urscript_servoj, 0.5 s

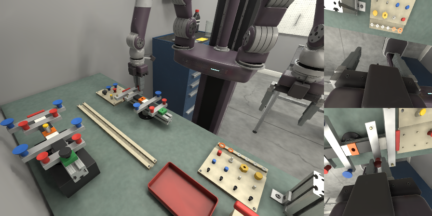R joints 5 20 34 105 0 21 -6, 390 -219 114, -1 0 -100, 1 -100 0, 21. L joints 35 5 27 112 0 36 -35, 320 370 219, 0 1 -100, 0 -100 -1, 94. Torso joints 741. Base. Camera 837 317 501, -61 -51 -61, -66 75 3
servoj([0.0944, 0.3449, 0.6003, 1.8340, 0.0033, 0.3661, -0.1065]) # right
rq_move(197) # right
servoj([0.6075, 0.0812, 0.4692, 1.9527, -0.0070, 0.6316, -0.6025]) # left
rq_move(0) # left
set_torso([0.741])
set_base([0.000, 0.000, 0.0000])

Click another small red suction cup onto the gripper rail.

servoj([0.0925, 0.3628, 0.6105, 1.8245, 0.0016, 0.3463, -0.1030]) # right
rq_move(255) # right
servoj([0.6068, 0.0825, 0.4688, 1.9519, -0.0076, 0.6323, -0.6012]) # left
set_base([0.000, 0.000, 0.0001])
